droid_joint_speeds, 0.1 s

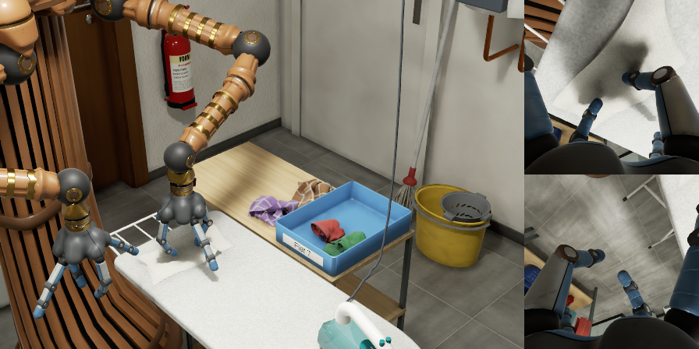R joints 98 87 -119 136 67 -72 60, 374 -458 996, 0 0 -100, 95 -31 0, 39, tips 0 -29 179, 146 0 157, 0 30 179, -146 0 157. L joints 7 79 -116 105 72 -68 -19, 462 -131 909, -1 -1 -100, 54 84 -2, 56, tips 0 38 179, 146 0 157, 0 -38 179, -145 0 157. Torso joints 483. Base. Camera 1269 -1575 2124, -32 80 -52, 93 36 -2

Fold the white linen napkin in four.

[0.00, 0.00, 0.00, 0.00, 0.00, 0.00, 0.00, 0.80, 0.000, 0.000, 0.000, 0.000, 0.000, 0.000, 0.000, 0.000, 0.000, 0.000, 0.000, 0.000, -0.01, -0.05, -0.02, -0.07, -0.03, 0.03, -0.04, 0.72, 0.000, 0.000, 0.000, 0.000, 0.000, 0.000, 0.000, 0.000, 0.000, 0.000, 0.000, 0.000, 0.001, 0.000, 0.000, 0.00]
